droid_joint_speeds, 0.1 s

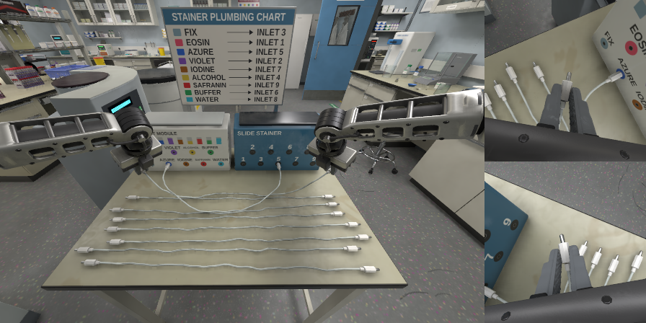R joints 110 38 -124 95 -105 77 -69, 538 -284 121, 31 -40 -86, -80 -61 0, 12. L joints 93 49 -99 96 -118 88 -80, 536 321 123, 31 39 -87, 78 -63 0, 12. Torso joints 427. Base. Head 0 37. Camera 127 0 464, 80 0 -60, 0 -100 0

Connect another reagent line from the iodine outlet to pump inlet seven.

[0.01, -0.05, 0.07, 0.11, -0.13, -0.23, -0.42, 1.00, 0.03, -0.09, 0.03, 0.11, -0.01, -0.21, -0.48, 1.00, 0.000, 0.000, 0.000, 0.00, 0.00, 0.00]
